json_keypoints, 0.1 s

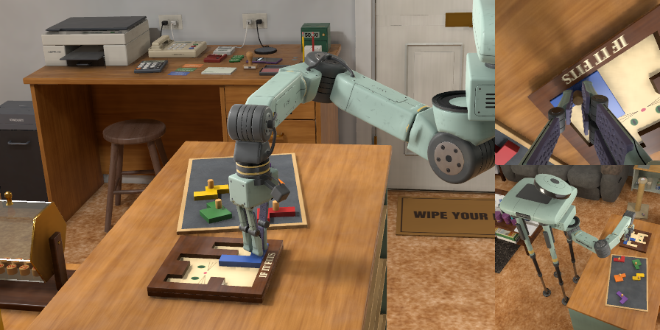R 616 184 46, 0 0 -100, 57 82 0, 11. Base. Camera 290 1565 757, 22 -91 -36, -97 -21 -6
{"arm": {"points": [615.5, 184.9, 165.8, 606.7, 171.4, 45.8, 624.6, 197.2, 45.7]}, "base": [0.0, 0.0, 0.000]}

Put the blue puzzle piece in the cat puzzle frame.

{"arm": {"points": [615.5, 184.9, 165.8, 602.2, 165.2, 45.9, 629.2, 203.4, 45.7]}, "base": [-0.1, -0.2, 0.000]}
